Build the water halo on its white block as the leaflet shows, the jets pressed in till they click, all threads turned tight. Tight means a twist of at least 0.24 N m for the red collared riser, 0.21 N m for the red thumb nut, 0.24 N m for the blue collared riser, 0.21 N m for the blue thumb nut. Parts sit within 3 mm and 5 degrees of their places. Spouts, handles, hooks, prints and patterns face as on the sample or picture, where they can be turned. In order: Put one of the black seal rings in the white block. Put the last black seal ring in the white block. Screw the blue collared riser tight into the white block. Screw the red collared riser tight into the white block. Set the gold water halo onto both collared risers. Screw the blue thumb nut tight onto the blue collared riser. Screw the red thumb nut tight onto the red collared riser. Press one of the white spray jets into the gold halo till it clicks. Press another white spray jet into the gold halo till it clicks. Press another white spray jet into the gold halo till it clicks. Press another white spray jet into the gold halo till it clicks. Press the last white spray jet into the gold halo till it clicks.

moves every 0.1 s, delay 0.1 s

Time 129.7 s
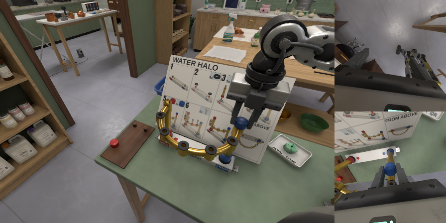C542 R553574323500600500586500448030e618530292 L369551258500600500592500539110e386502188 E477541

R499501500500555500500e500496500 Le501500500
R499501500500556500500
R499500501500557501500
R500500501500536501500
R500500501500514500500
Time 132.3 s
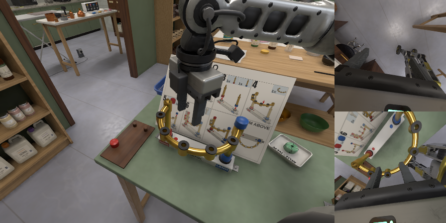C542 R512563320500600500554500416049e581518323 L369551258500600500592500539110e387502188 E477541

R455510507500482500500
R456512509500481500500
R457514512500481501500
R459516514500482501500
R460518517500482500500
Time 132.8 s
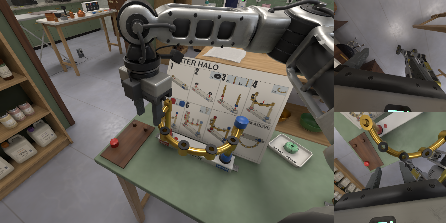C542 R490569324500600500578500437049e562520328 L369550258500600500592500539110e387501188 E477541

R460520519501482500500
R460522520501482501500
R461522521500482501500
R462525521500482500500
R464529520501483500500
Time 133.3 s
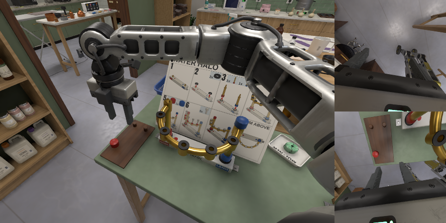C542 R468580334500600499594500466049e540526328 L369550258500600500592500539110e387501188 E477541

R470534516501486501500
R479538512501490501500
R488540509501494501500
R494539505500497501500
R498530503500499500500
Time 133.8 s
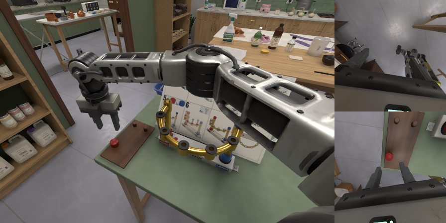C542 R454600342500600500599500489049e523538322 L369550257500600500592500539110e387501188 E477541

R499519501
R500509501
hold
hold
hold
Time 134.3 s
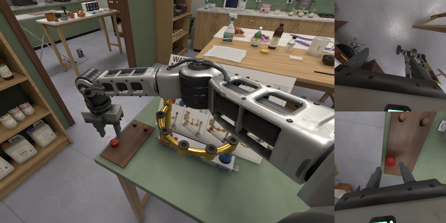C542 R454608342500600500599500490049e521541321 L369550257500600500592500539110e387501188 E477541

R500505500
R500512500
R501521499
R500525500
R500522499
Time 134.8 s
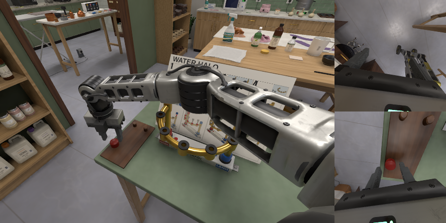C542 R454614342500600500599500490049e521543320 L369550258500600500592500539110e387501188 E477541

R500515500
R500507500
R500502500
R500500500
hold
R500500500500500500460
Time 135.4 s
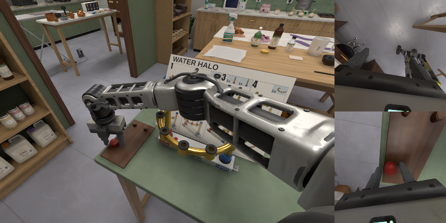C542 R454619342500600500599500490049e520547319 L369551258500600500592500539110e387502188 E477541

R500500500500500500460
R500500500500500500469
hold
R500499500
R500494500
R500486501
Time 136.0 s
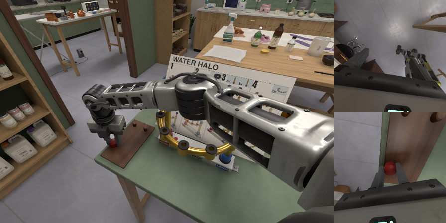C542 R454619342500600500599500490030e520547319 L369550257500600500592500539110e387501188 E477541

R503474502500498500500
R506463504500495500500
R513457510500490500500
R519456515500485500500
R523457518500482500500
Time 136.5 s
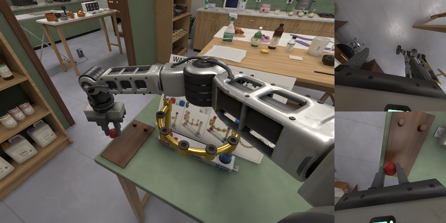C542 R458602346500600501600500500030e527536324 L369551258500600500592500539110e387502188 E477541

R523458518499482500500
R524459518499482499500
R524460516500482499500
R526464512500482500500
R529469509500482500500
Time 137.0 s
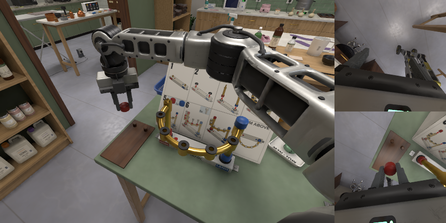C542 R471579354500600500594500534030e539526327 L369551257500600500592500539110e387501188 E477541

R533474504500482500500
R535478500500482500500
R538484495500482500500
R541489491500482499500
R540494488500483499500
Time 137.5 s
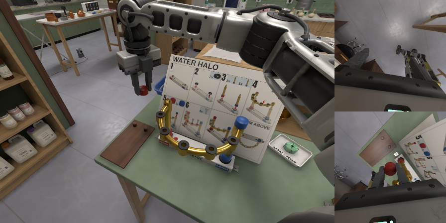C542 R490568354499600501577500563030e559521328 L369551258500600500592500539110e387502188 E477541

R537497487499485499500e537498495
R527499489499490500500e528498495
R517500493500494500500
R508500497
hold
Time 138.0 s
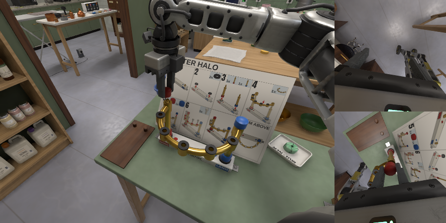C542 R504567349500600501563500578030e572521326 L369551258500600500592500539110e386502188 E477541

hold
hold
R499502500500495500500
R499504500500491500500
R500506500500488500500
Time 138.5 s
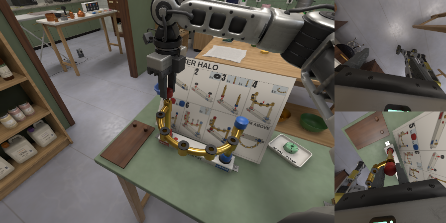C542 R504567349500600500557500582030e572522326 L369551258500600500592500539110e386502188 E477541

R500506500500487500500
R500507500500491500500
R500508500500496500500
R500508500
R500507500
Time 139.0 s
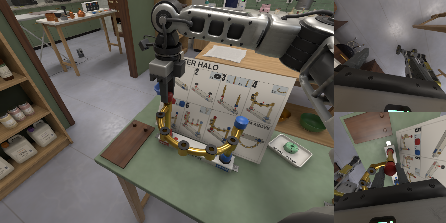C542 R504571349500600500546500589030e572523326 L369551258500600500592500539110e387502188 E477541

R500504500
hold
hold
hold
R500501501500523500500
R500501501500546500500
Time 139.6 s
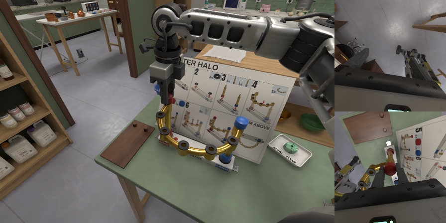C542 R504572349500600500549500587030e573524326 L369551258500600500592500539110e386502188 E477541

R500501500500556500500
R500501500500557500500e499497500
R500501500500557500500
R500501500500556500500
R500501500500556500500
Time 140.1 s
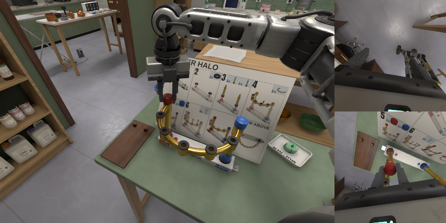C542 R505572349500600500600500503030e573523326 L369551258500600500592500539110e386502188 E477541

R500501500500557500500e501495499
R500501500500557501500
R499501500500556501500
R499501500500556500500
R499501500500557500500
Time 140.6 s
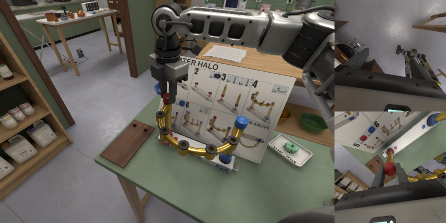C542 R505572349501600500544500410030e572522326 L369550258500600500592500539110e386501188 E477541

R499501500500557501500
R499501500500556501500e502496499
R499501500500556500500
R499501501500557500500
R499501501500557500500
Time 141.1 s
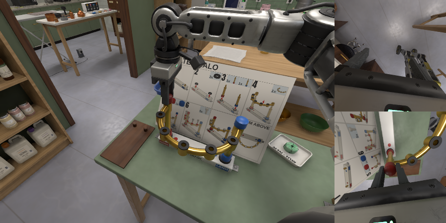C542 R505572349500600500444500417030e573520326 L369550258500600500592500539110e386502188 E477541

R499501501500557500500
R499501501500556500500
R499501501500556500500e500494499
R499501501500557500500
R499501501500557500500
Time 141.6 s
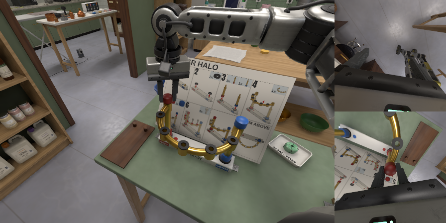C542 R505572349500600500400500496030e573519326 L369550258500600500592500539110e386502188 E477541

R499501501500557500500
R499501501500557500500
R500501501500556500500
R500501501500556500500
R500501501500557500500e499494499
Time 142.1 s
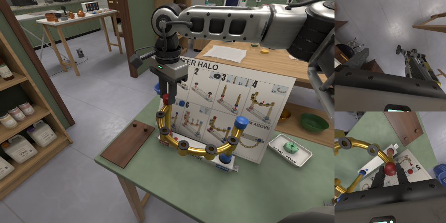C542 R504572349500600500456500590030e573517325 L369551258500600500592500539110e387502188 E477541

R500501501500553500500
R500501501500533500500
R500501501500512500500
hold
hold
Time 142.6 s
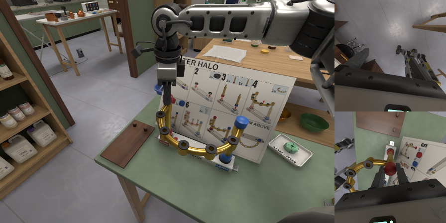C542 R504572349500600500505500600030e572516325 L369550258500600500592500539110e387501188 E477541

R500501501500500500512
hold
hold
R500500500
R500499500500496500500
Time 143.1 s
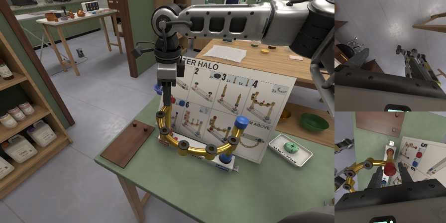C542 R504572349500600500505500600042e572516325 L369550257500600500592500539110e387501188 E477541

R500500500500477500500
R500500500500456500500
R501500500500447500500
R500500500500445500500
R500500500500444500500
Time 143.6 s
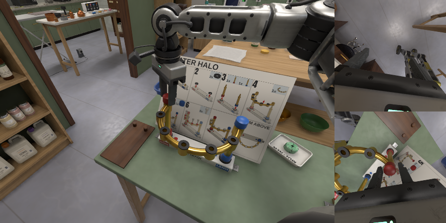C542 R505572349500600500445500584042e573517325 L369550258500600500592500539110e387501188 E477541

R500500500500444500500e500500500
R500500500500445500500
R500500500501445500500
R500500500500444500500
R500500500500444500500
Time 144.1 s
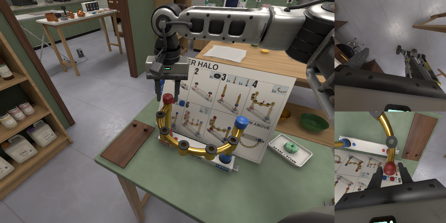C542 R505572349500600500401500485042e573519326 L369550258500600500592500539110e387501188 E477541

R500500500500445500500
R500501500500445500500
R500500500500444500500e501501500
R500500500500444500500
R500500500500445500500
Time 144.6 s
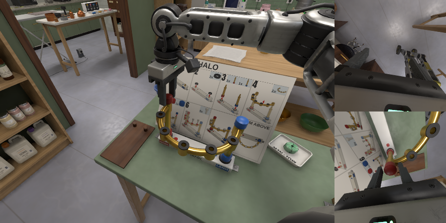C542 R504573349500600500462500408042e573521326 L369551258500600500592500539110e387502188 E477541

R500500500500445500500
R500500500500445500500
R500500500500444500500
R500500500500444500500e500500500
R500500500500445500500
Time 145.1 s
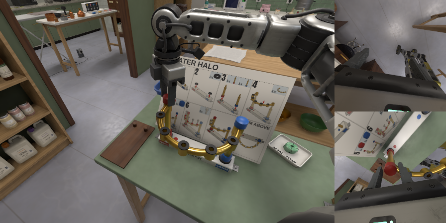C542 R504573349500600500551500414042e573523326 L369551258500600500592500539110e387502188 E477541

R500500500500445500500
R500500500500444500500
R500500500500444500500
R500500500500445500500
R500500500500445500500e499498500
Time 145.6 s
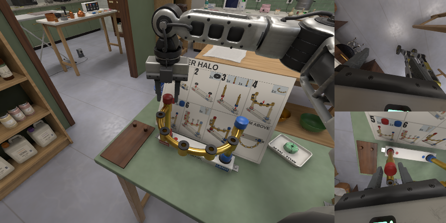C542 R505573349500600500600500499042e573524326 L369551258500600500592500539110e387502188 E477541

R500500500500444500500
R500500500500444500500
R500500500500448500500
R500500500500467500500
hold
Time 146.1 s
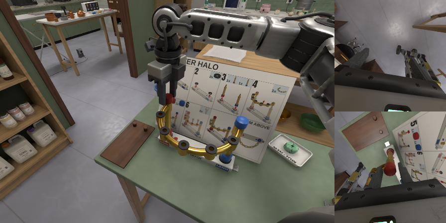C542 R504572349499600500558500582042e573524326 L369550257500600500592500539110e387501188 E477541

hold
R500500500500500500460
R500500500500500500460
R500500500500500500469
hold
R500500500500504500500
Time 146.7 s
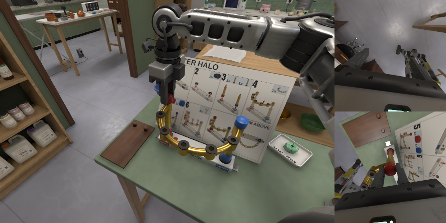C542 R504572349500600500554500584031e573524326 L369550257500600500592500539110e387501188 E477541

R500500500500523500500
R500500500500544500500
R500500500500554500500
R500500500500555500500e499495500
R500500500500556500500
